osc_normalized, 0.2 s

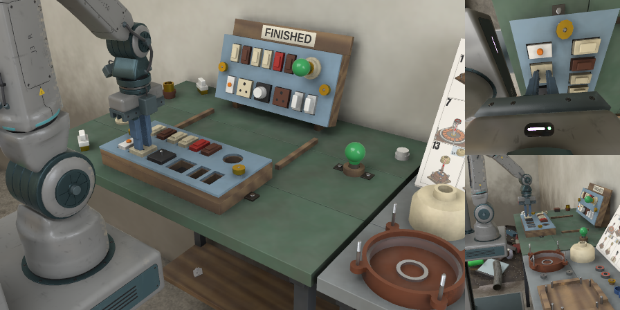R 324 79 65, 0 0 -100, 100 0 0, 14. Camera -324 -735 565, 67 58 -47, 64 -77 -4

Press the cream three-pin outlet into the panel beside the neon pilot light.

[0.001, 0.000, -0.032, 0.000, 0.000, 0.000, 0.75]
